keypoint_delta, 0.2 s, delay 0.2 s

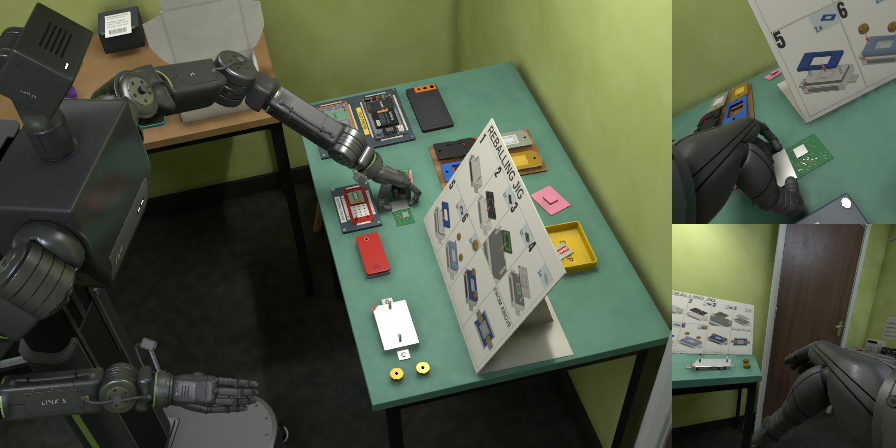R -320 1292 825, 59 69 41, 80 -43 -43, 81, tips 13 -10 103, 18 89 104, 3 90 105, -11 90 102, -24 88 86. L 3 1404 1342, 6 95 -31, -98 -1 -21, 23, tips 13 -14 91, 14 -63 91, 5 -37 56, -8 -34 50, -18 -33 45. Base. Camera 1404, -8 73 68, 99 10 0

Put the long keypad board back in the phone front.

R500500500500500500500500500 L500496500515500503486500497t500497499i501504499m500500500r499499500l500499500 B500500500
